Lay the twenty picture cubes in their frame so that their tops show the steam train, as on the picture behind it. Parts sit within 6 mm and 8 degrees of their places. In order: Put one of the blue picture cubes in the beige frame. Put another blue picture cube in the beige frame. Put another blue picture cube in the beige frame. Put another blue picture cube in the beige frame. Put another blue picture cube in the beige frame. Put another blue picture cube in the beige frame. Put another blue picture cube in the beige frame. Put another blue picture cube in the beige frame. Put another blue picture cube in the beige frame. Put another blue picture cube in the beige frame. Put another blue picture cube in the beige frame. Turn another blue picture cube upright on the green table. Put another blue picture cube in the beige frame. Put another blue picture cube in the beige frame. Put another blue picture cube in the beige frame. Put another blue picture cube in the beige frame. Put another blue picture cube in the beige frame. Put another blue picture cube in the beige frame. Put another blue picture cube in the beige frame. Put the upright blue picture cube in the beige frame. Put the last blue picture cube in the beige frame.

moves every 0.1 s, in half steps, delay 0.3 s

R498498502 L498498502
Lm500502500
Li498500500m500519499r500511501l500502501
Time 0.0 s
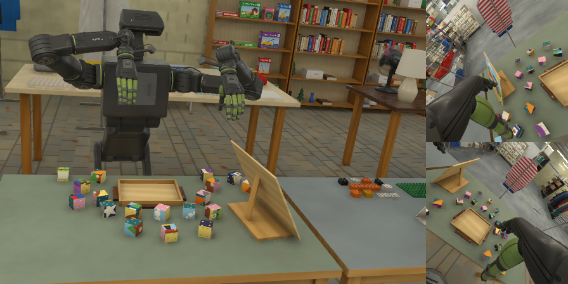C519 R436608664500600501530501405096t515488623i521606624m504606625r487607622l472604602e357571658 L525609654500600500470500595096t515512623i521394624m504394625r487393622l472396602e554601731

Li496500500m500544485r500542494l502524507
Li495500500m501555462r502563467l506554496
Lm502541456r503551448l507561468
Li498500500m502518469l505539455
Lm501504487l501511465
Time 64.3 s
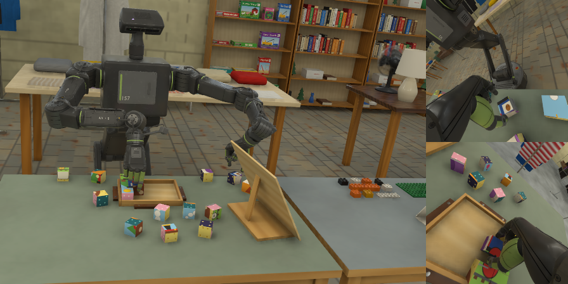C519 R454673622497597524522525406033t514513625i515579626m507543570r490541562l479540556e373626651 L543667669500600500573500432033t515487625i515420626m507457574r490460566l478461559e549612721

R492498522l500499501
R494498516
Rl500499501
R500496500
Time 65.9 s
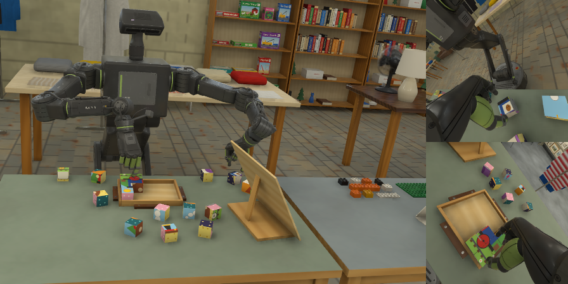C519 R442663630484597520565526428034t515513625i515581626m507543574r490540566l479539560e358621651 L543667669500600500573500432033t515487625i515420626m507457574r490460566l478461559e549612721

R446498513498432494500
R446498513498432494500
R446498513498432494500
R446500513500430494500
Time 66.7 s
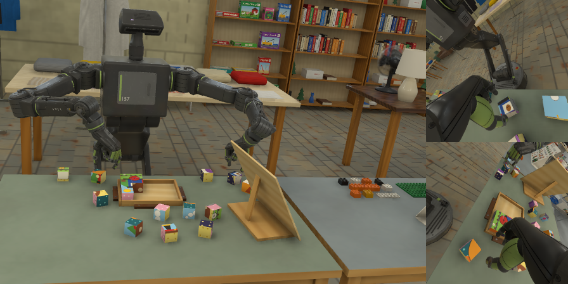C519 R419663634485599498597515518034t515513625i515581626m507543574r490540566l479539560e337623660 L543667669500600500573500432033t515487625i515420626m507457574r490460566l478461559e549612721

R444498513504430496500
R446498511504432496500
R446498509504432496500
R444498509506432498500
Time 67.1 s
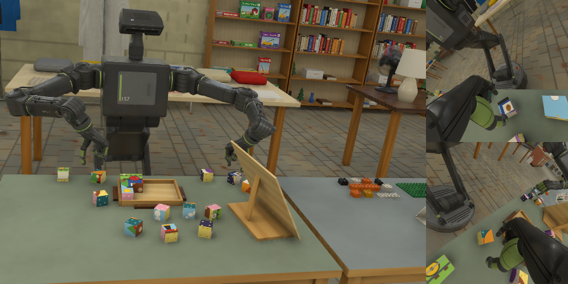C519 R407663636492599494576511564034t515513625i515581626m507543574r490540566l479539560e334622662 L543667669500600500573500432033t515487625i515420626m507457574r490460566l478461559e549612721

R446500509506432498500
R446502509506432498500e502478494
R446506509506432500500e498458492
R448510509506438502500e498462494
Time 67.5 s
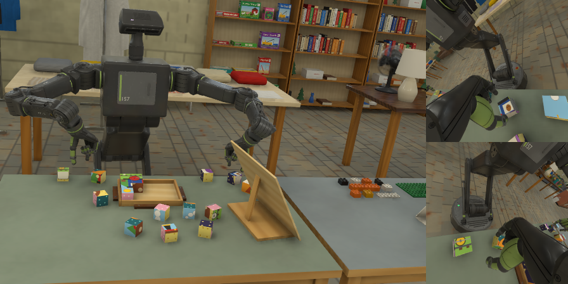C519 R396663638498600495535506593034t515513625i515581626m507543574r490540566l479539560e334622662 L543667669500600500573500432033t515487625i515420626m507457574r490460566l478461559e549612721

R456518509506444502500e500474496
R468518505504458500500e504478494
R478514504504472500500e500482498
R488506502502486500500e504486496
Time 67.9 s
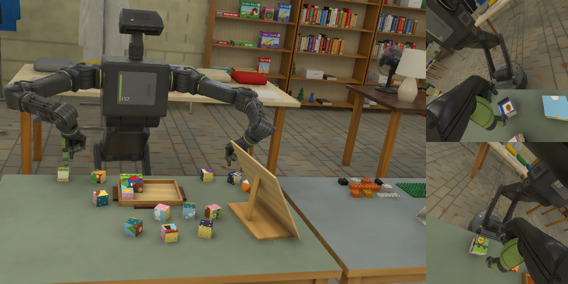C519 R385666640500600499489501599034t515513625i515581626m507543574r490540566l479539560e333615661 L543667669500600500573500432033t515487625i515420626m507457574r490460566l478461559e549612721

R496502502e502492498
Re502492498
hold
hold
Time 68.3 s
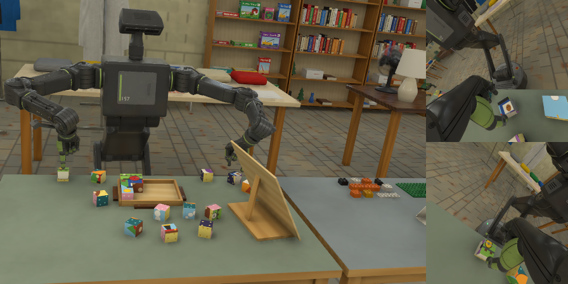C519 R382668640500600500476500597034t515513625i515581626m507543574r490540566l479539560e333612660 L543667669500600500573500432033t515487625i515420626m507457574r490460566l478461559e549612721

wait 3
L500498502
hold
hold
R500498502 L500512502
L500526502t500495500i500505500
L500532502500502500500
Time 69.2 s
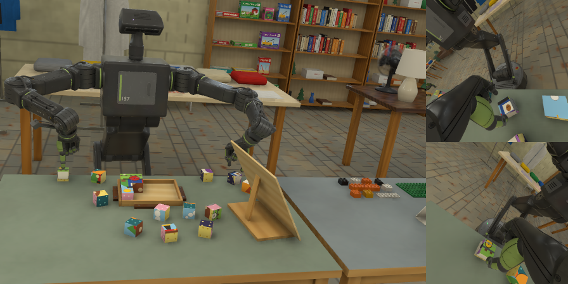C519 R382668640500600500476500597034t515513625i515581626m507543574r490540566l479539560e333611660 L543667669500600500573500432033t515487625i515420626m507457574r490460566l478461559e549612721

L500528500t500495500i500505500
L500522502t500496500i500506500
L500512502t500496500i500506500
L500504502t500496500i500506500
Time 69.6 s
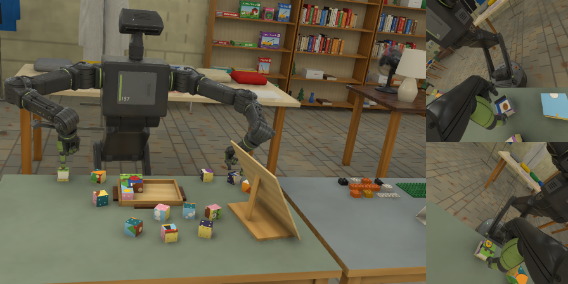C519 R382668640500600500476500597034t515513625i515581626m507543574r490540566l479539560e333611660 L543672669500600500573500431027t515483625i515424626m507457574r490460566l478461559e548615720

Lt500499499i501503499
Lt500496499i501506499m500500499r500499498l501500499
Li501505499m500500497r500500497l501500498
L498490502t500494499i500505499l500500497
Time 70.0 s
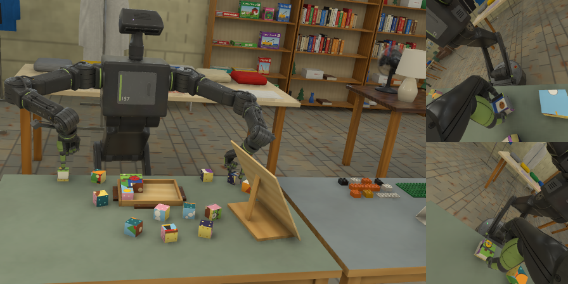C519 R382668640500600500476500597034t515513625i515581626m507543574r490540566l479539560e333611660 L543675669500600500573500431023t515480625i515428626m507457574r490460566l478461559e548616720

L498478502m500500497r500500497
L498462502e504478498
Re502494498 L498452500500498500500
L488446494500490500500t501495500m500500498r499499499l501499499
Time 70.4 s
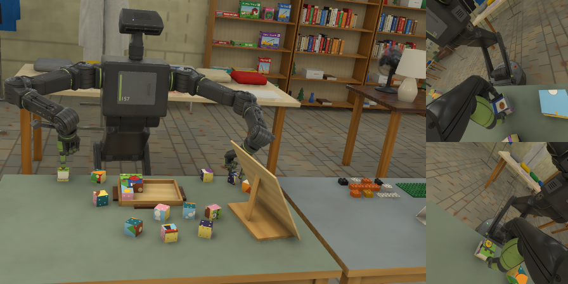C519 R382668640500600500476500597034t515513625i515581626m507543574r490540566l479539560e333611660 L543674669500600500573500431023t515480624i515429625m507456571r491460563l479461557e548615721

L474446485500480500500
L459456473502466500500
L443466463500452500500
L431482455500442500500
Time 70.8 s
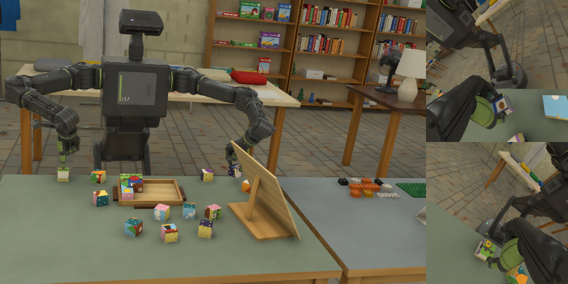C519 R382668640500600500476500597034t515513625i515581626m507543574r490540566l479539560e333610660 L542666668500600500575500433022t515480624i515429625m507456569r490459561l479460556e549611721

L427494453500438500500
L423498450500434500500
L421498450498434500500e502502502
L423498450498434500500e502496502
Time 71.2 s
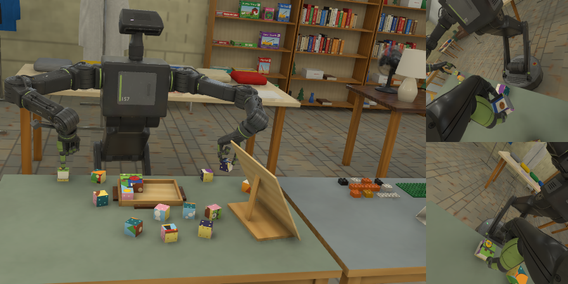C519 R382668640500600500476500597034t515513625i515581626m507543574r490540566l479539560e333610660 L531659661500600500592500461023t515480625i515429625m507456568r490459561l479460555e548610720

L423498448498434500500e500494500
R500500502 L423500448498432500500e498494496
L423498448498434500500e492490486
L423500450498434500500e488482480
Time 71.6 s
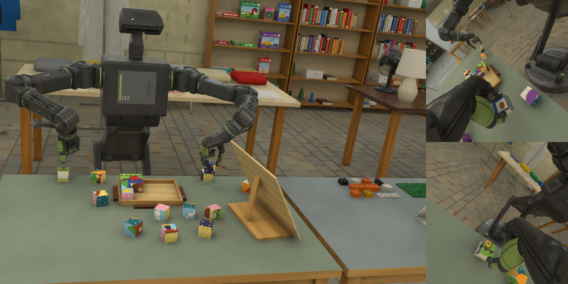C519 R382668640500600500476500597034t515513625i515581626m507543574r490540566l479539560e333610660 L512659648501600501599499515022t515480625i515429625m507456568r490459561l479460555e548610721

L423498450498434500500
L425498450498434500500
L423498448498434500500
L423500448498434498500
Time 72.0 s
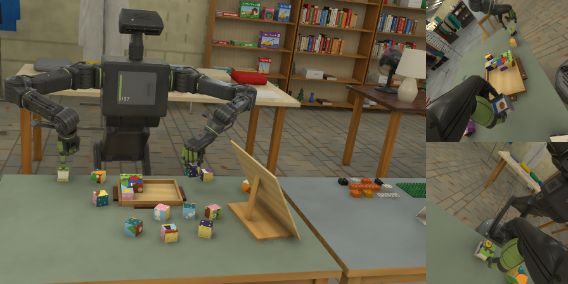C519 R382668640500600500476500597034t515513625i515581626m507543574r490540566l479539560e333610660 L496659637500600501580499561022t515480625i515429625m507456568r490459561l479460555e546606716

L423500450498434498500
L423500450498434498500
L425500450498434498500
L433502453498440498500e405492434
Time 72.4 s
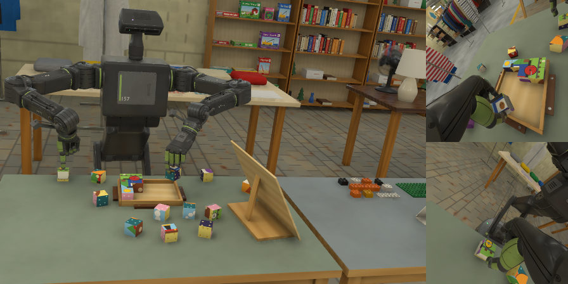C519 R382668640500600500476500597034t515513625i515581626m507543574r490540566l479539560e333610660 L479659626500600501541499591022t515480625i515429625m507456568r490459561l479460555e535599703

L439506459498446500500e407500444
L457506471498460500500e429504463
L470504483498474500500
L488500494498486498500t499495499
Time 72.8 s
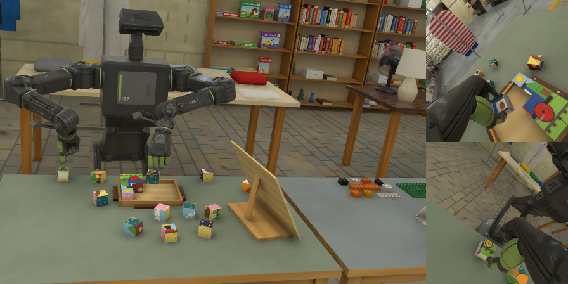C519 R382668640500600500476500597034t515513625i515581626m507543574r490540566l479539560e333610660 L465660616500600501501499600022t516480625i515429625m507456568r490459561l479460555e520597692

L496500500500494500500
L502498500500498500500
L500498502
hold
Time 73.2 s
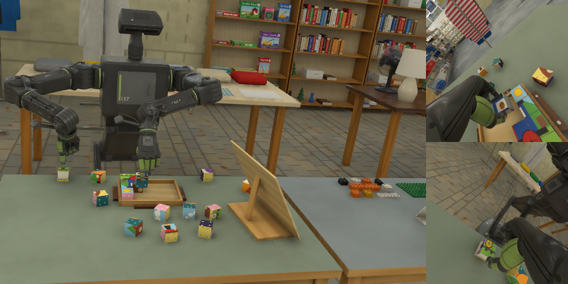C519 R382668640500600500476500597034t515513625i515581626m507543574r490540566l479539560e333610660 L458661611500600500479500598022t515480625i515429625m507456568r490459561l479460555e509598686

hold
R502510502498498500500e506498496 L498506502
R502524500t500505500i500495500e508492494 L496518502500498500500
R502530500500498500500 L496532502
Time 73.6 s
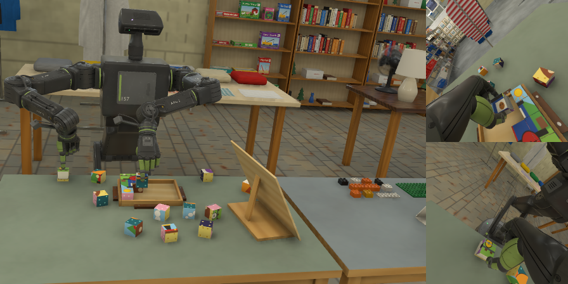C519 R382668640500600500476500597034t515513625i515581626m507543574r490540566l479539560e333610660 L458661611500600500478500598022t515480624i515429625m507456568r490459561l479460555e508598686

R502528500500498500500t500505500i500495500 L498540502
R502520502t500504500i500494500 L498538500
R500514504t500504500i500494500 L496536500
Rt500504500i500494500 L492524500
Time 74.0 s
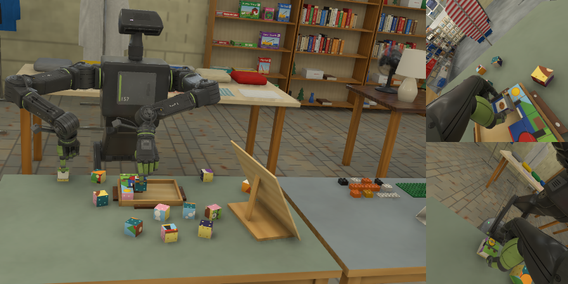C519 R382673640500600500475500597029t515517625i515577626m507543574r490540566l479539560e334610659 L457665611500600501478499597022t514480624i515429625m507456568r490459561l479460555e507601686

Rt500501499i500497499 L492514502t501496500i501504500
Rt500504499i500495499m500500499r500500499l500500498 L498504502502500502500t500499500i500501500
Rm500500497r500500497 L500498500506500502500t500501500i500499500
R502490502t500506499i500495499l500500497 L506494498518500504500t500503500i500497500e484494494
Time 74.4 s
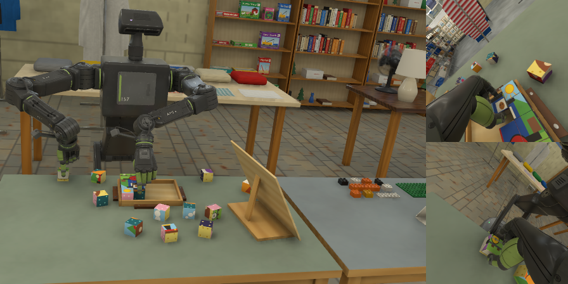C519 R382677640500600500475500597023t515520625i515572626m507543574r490540566l479539560e335611659 L455673610500600501478500597022t514480624i515429625m507456568r490459561l479460555e505606685

R500478502m500500497r500500497 L508492498530500507500t500505500i500495500
R502462502 L508488500536500509500t500507500i500492500m500500503r500500502l500500502
R502452502500502500500i501495499m500500498r500501498l500501498 L506492508534500509500t501504500i500494500m500500504
R510444502500510500500 L500492518522500506500m500500505r500500502
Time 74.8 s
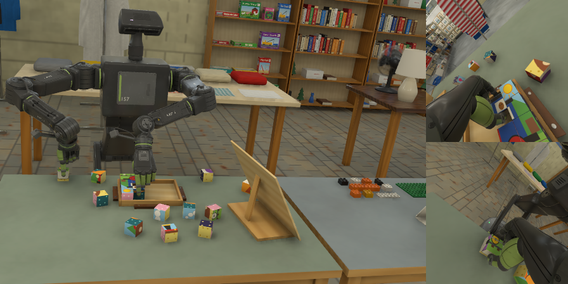C519 R382675640500600500475500597023t515520624i515571625m507543571r490540563l479539557e335610659 L456673610498599510478490597026t514482625i515426626m507456568r490459561l479460555e502605684

R520446502500520502500 L497494528r500500502l500500502
R534456503500536500500 L495496530r500500502
R546468501500550500500 L497498526r500500502
R554482499500560500500 L498498516m499500501l500501501
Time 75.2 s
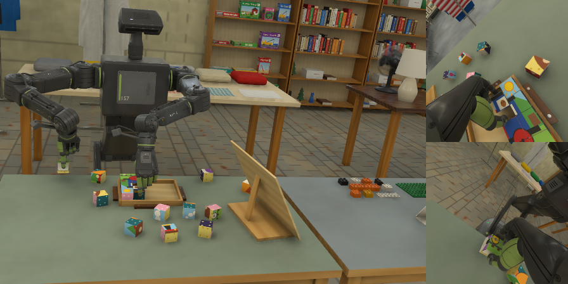C519 R383665639500600500480500598023t515520624i515571625m507543569r490541561l479540555e334606659 L456672613493595530479469593034t515487625i515419626m507457573r490459563l478460557e500606683

R558492501500566500500e500498498 Lr500501501
R560498501500568498500e494500504 L500494500
R560498501498568498500e490502506 L502490496l501500501
R562498501498570498500e490502506 L502484498
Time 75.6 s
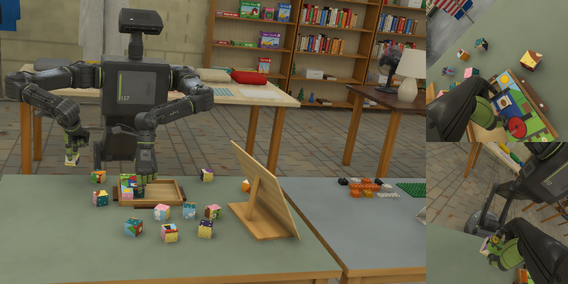C519 R394660639500600500519500598023t515520624i515571625m507543569r490541561l479540555e335606659 L455672617493595530479469593034t515487625i515419626m506457574r490459565l478460559e502606684

R562498501498570498500e488498506 L504482502l501500500
R560498501498568498500e490498506 L518474510498494500500
R560498503500568498500e492496508 L534468521498486498500
R560498503498568498500e494492504 L557466533496478498500e557466525
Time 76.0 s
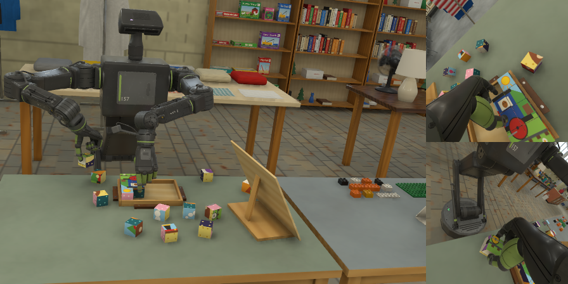C519 R407660639500600500565500576023t515520624i515571625m507543569r490541561l479540555e333606660 L455670616493595530479469593034t515487625i515419626m506457574r490460566l479461560e502605684

R562498501498570500500e500486500 L577470544494472498500e571464533
R560498501498568500500e506484496 L593480552494466498500
R560498501498568498500e514478492 L601492558494462496500
R558498501498566498500e522470488 L601496556494460496500
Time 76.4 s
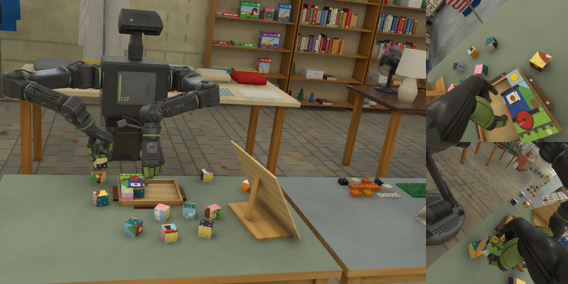C519 R419660639500600500594500534022t515520624i515571625m507543569r490541561l479540555e332604661 L464664621491596526467472590034t515487625i515419626m506457574r490460566l479461559e514598689

R556498501498564498500 L595500556496462496500
R554496501498564500500e540488479 L595498554496464496500
R556498503500566500500e555504473 L597498556496462494500
R558498501500568498500 L599498558496460494500
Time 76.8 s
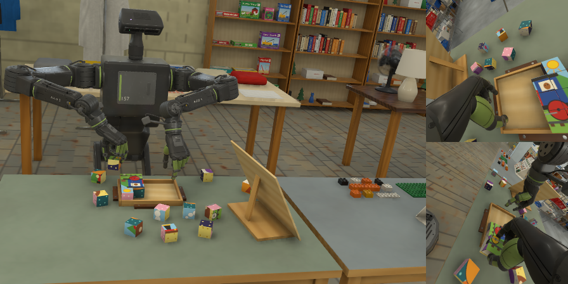C519 R432660638500600500599501485022t515520624i515571625m507543569r490541561l479540555e337598658 L485662632486597518442478578034t515487625i515419626m506457574r490460566l479461559e531595700

R558496499498570496500 L601498558496460492500
R560496501498570498500 L601496558496460492500
R560500501500570498500 L601496558496460492500e541502563
R556502501500566498500 L601498558498460492500e535500561
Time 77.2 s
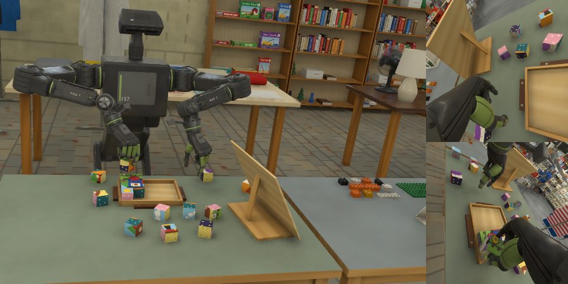C519 R444660638499600500580501441022t515520624i515571625m507543569r490541561l479540555e350599652 L506662644486598510421483559034t515487625i515419626m506457574r490460566l479461559e543595713

R548504501498560500500 L599498558498460492500e531502561
R536506501498546500500 L597498558498460492500e527506559
R524504500500532500500 L597498556498460492500e523506556
R510502500500518500500 L597500556500460492500e519508552
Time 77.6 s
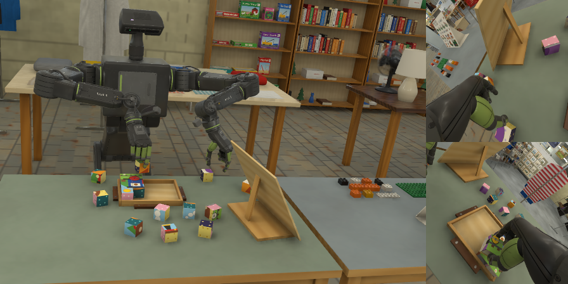C519 R457661638500600500542500409022t515520624i515571625m507543569r490541561l479540555e373600648 L529662656489599504406489533034t515487625i515419626m506457574r490460566l479461559e551596727

R502500502 L597502556500460490500e515508548
R498500500500502500500 L591508554500462490500
L581514548502466492500
L565516537502474494500
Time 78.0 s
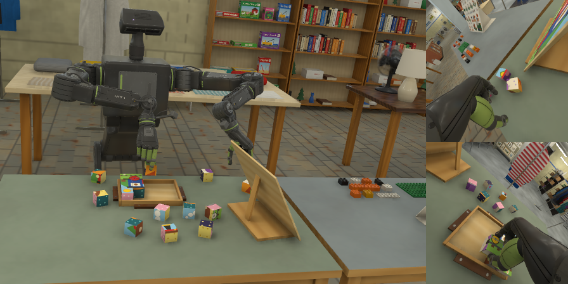C519 R462662638500600500523500403022t515520624i515571625m507543569r490541561l479540555e380601648 L548663667493600500400493507034t515487625i515419626m506457574r490460566l479461559e555597737

L546514525500482496500
L524508514500490496500
L506502506
hold
